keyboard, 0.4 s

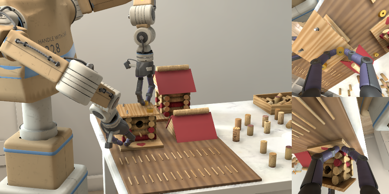R -84 622 1533, 20 76 62, -95 1 30, 4, tips 0 -10 146, 0 10 146. L -8 516 1673, 0 100 0, 51 0 86, 16, tips 0 17 145, 0 -16 146. Base. Camera 658, 0 29 96, 100 1 0

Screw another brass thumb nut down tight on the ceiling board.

R> z3 L> e47 x15
